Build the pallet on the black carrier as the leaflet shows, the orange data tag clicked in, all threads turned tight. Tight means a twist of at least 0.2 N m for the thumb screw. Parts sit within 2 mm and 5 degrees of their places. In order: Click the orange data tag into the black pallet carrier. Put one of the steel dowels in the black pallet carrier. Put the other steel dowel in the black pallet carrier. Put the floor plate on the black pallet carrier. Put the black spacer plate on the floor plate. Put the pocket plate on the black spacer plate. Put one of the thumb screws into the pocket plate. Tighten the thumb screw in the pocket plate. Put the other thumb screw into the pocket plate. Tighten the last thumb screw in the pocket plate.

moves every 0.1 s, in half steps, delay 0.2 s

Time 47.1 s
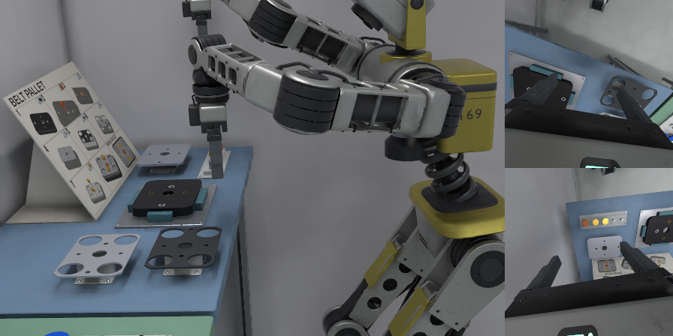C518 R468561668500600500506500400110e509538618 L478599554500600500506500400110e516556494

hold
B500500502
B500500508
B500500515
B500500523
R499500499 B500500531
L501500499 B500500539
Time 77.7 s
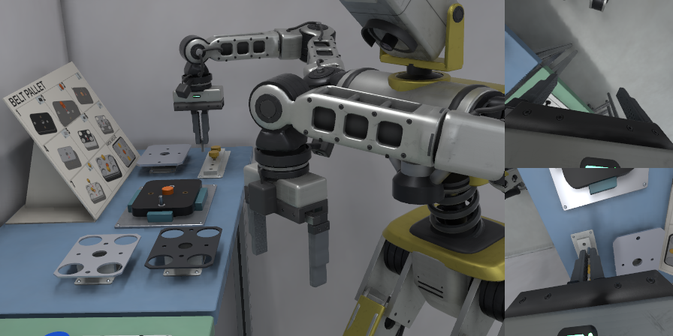C518 R464609628500600500400500509006e533557648 L505599447500600500558500419110e570556417

R459502402
R461506406
R464512417
R477522447
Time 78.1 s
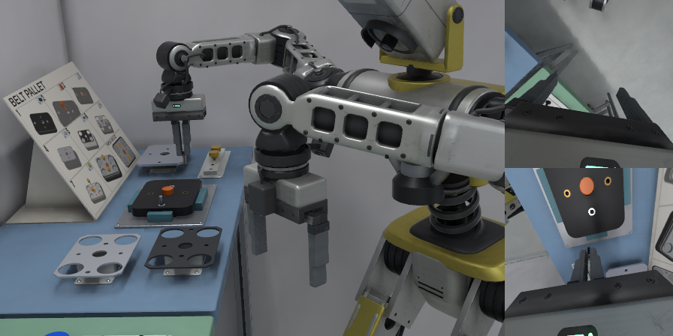C518 R454609604500600500400500509006e510559644 L505599447500600500558500419110e570556417

R490530475
R498522493
hold
hold
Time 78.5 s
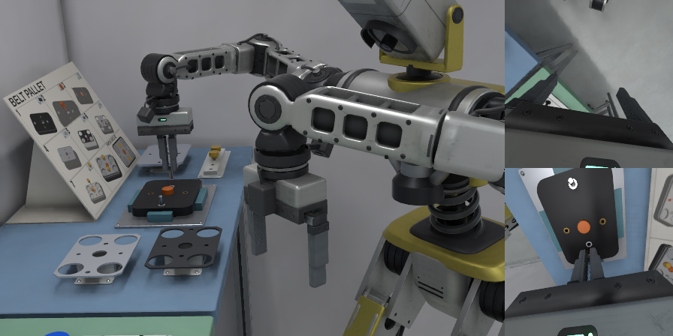C518 R450614594500600500400500509006e503562642 L505599447500600500558500419110e570556417

R500500500
hold
R499504499
R499510501
R499512501
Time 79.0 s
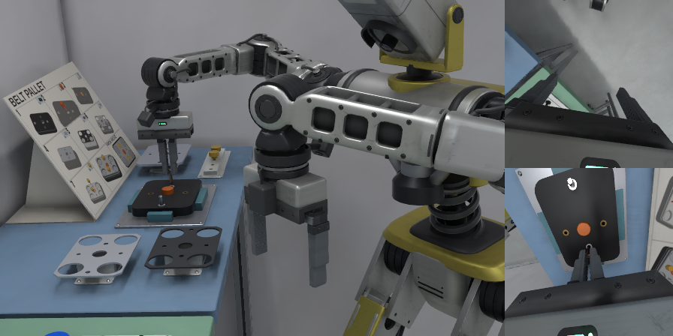C518 R450615594500600500400500509006e503562642 L505599447500600500558500419110e570556417

R499510501499500501500
R500510500
R500510500
R500510500
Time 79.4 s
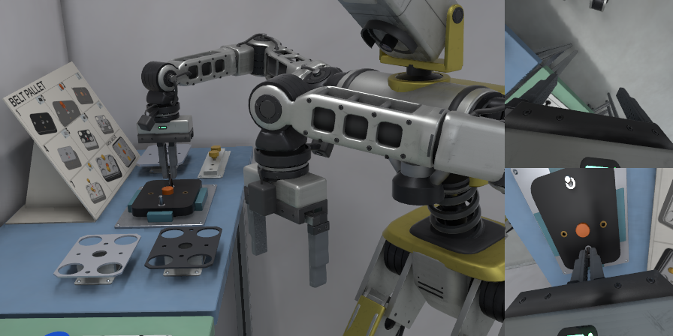C518 R450617594500600499400500509006e503561642 L505599447500600500558500419110e570556417

R500510500
R500510500
R500508500
R500506500
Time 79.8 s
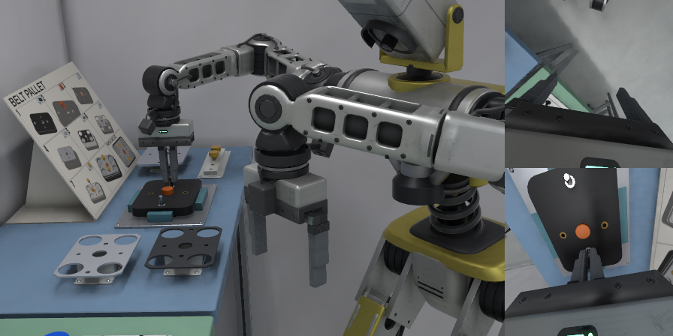C518 R450619594500600500400500509006e503561642 L505599447500600500558500419110e570556417

R500506500
hold
hold
R500500500
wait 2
